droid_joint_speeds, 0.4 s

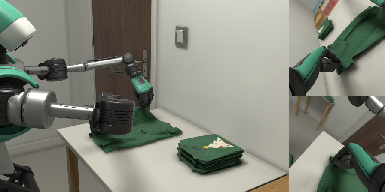R joints 96 34 -99 108 99 -34 -24, 422 83 32, 1 18 -98, 1 98 18, 0, tips 12 41 125, 21 52 126, 3 51 126, -13 47 121, -28 49 110. L joints 89 24 -65 52 96 -76 -71, 672 123 86, 17 6 -98, -2 100 6, 0, tips 16 -43 125, 23 -52 126, 8 -47 125, -13 -47 122, -28 -49 110. Torso joints 186. Base. Camera -26 -1136 593, 47 83 -30, 87 -49 1

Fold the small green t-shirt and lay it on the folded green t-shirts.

[-0.10, 0.10, 0.07, 0.04, 0.09, 0.07, -0.17, 1.00, 0.000, 0.000, 0.000, 0.000, 0.000, 0.000, 0.000, 0.000, 0.000, 0.000, 0.000, 0.000, 0.000, 0.000, 0.000, 0.12, -0.10, -0.17, 0.02, 0.00, 0.07, 0.16, 1.00, 0.000, 0.000, 0.000, 0.000, 0.000, 0.000, 0.000, 0.000, 0.000, 0.000, 0.000, 0.000, 0.000, 0.000, 0.000, -0.002, 0.000, 0.000, 0.000]
